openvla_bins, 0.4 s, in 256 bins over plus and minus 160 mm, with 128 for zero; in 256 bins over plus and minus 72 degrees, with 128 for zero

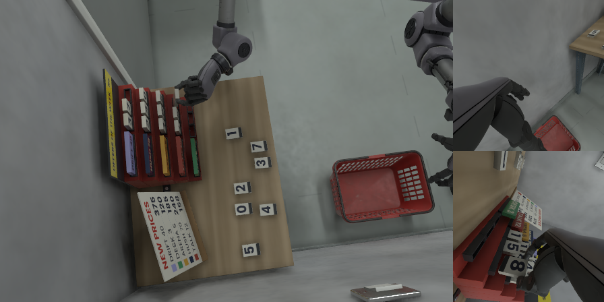R -140 -168 1050, -96 22 17, 11 87 -48, 19, tips 16 22 124, 22 66 125, 5 45 65, -12 42 57, -28 40 52. L 552 20 931, -6 4 100, 3 -100 4, 96, tips 15 12 123, 26 -105 124, 5 -106 125, -16 -106 122, -40 -102 103. Base. Camera 1101, 0 -22 -98

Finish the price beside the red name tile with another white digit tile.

128 130 133 129 126 129 10 128 128 128 128 128 128 128 128 128 128 128 128 128 128 128 128 128 128 128 128 128 255 128 128 128 128 128 128 128 128 128 128 128 128 128 128 128 128 128 128
